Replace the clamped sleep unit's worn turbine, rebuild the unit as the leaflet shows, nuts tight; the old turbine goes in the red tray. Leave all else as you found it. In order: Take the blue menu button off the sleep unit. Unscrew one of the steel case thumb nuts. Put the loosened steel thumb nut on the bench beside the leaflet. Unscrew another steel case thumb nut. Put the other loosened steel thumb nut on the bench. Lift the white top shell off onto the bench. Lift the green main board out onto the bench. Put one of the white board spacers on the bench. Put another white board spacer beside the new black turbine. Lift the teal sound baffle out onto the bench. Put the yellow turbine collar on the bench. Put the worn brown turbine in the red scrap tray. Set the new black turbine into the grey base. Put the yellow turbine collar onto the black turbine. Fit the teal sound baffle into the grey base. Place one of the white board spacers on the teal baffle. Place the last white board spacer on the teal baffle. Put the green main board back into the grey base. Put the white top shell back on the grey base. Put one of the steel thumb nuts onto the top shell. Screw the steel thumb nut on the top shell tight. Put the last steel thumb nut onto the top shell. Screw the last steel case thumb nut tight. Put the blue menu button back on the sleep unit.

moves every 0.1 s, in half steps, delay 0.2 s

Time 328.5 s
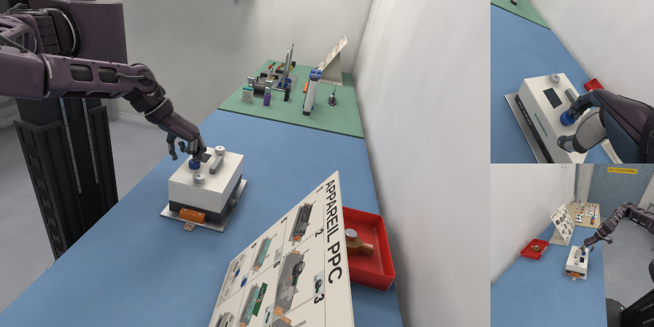C530 R473591410502600500600498509034t512515605i520562605m505562604r491534555l482533550e403533361

Ri500502501
R498518501
R498526501i500502501m501502502
R498534501
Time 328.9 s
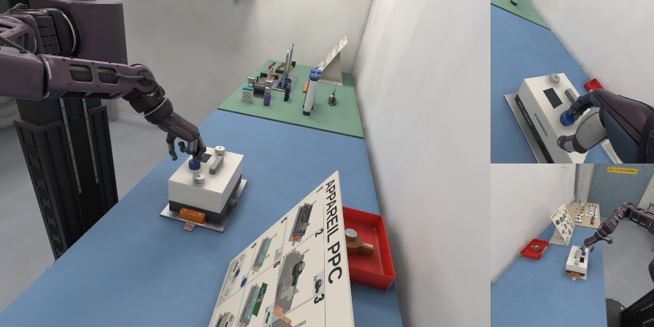C530 R473591410503600500600497509035t512515605i520562605m505562605r491534555l482533550e403533361

R498536501i501503501
Rm501503502
Ri501504501
R498532501m501504503
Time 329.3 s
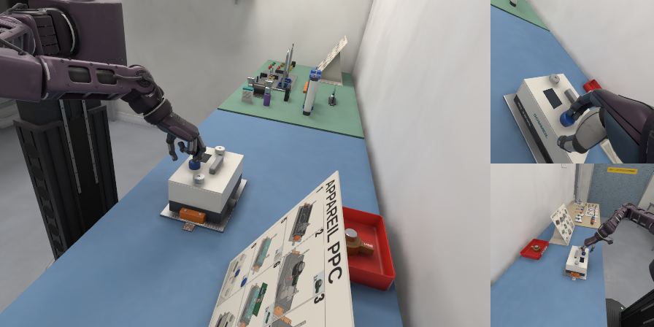C530 R473591410505600500599495509034t512515605i520562605m505562604r491534555l482533550e402534361

R498520501
R498508501i501505502
R504496502m501504503
R510488503m501504502
R522490506i500501500
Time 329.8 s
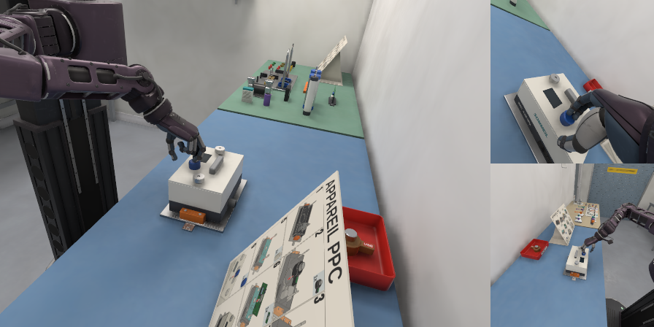C530 R473591410503600500600497509036t512515605i520564606m505563606r491534555l482533550e403533361

R529494508i499498499m500500499
R526506507i499497499m499497499
R517514505m499497498
R508522504
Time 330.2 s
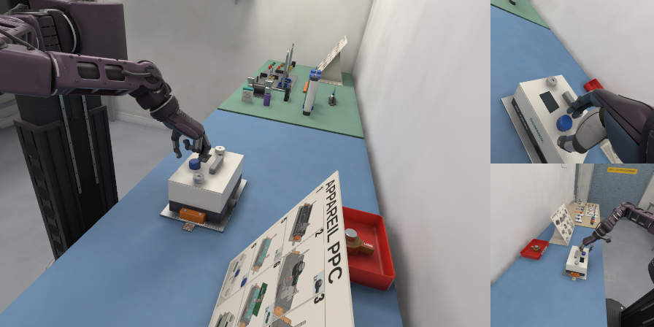C530 R477589411500600500600500509038t512515605i520565606m506566607r491534555l482533550e407532362

R501524504
R500518503
hold
hold
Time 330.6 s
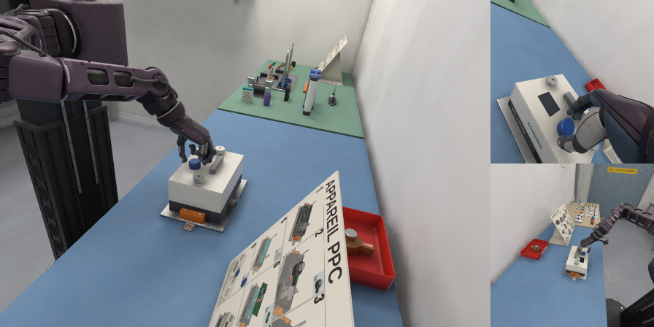C530 R479593411500600500600500509036t512515605i520564606m505563605r491534555l482533550e408535362

hold
Rt500505500i500494500m500495500
hold
Rt500505500i500494500
Rt500505500i500493500m500495500
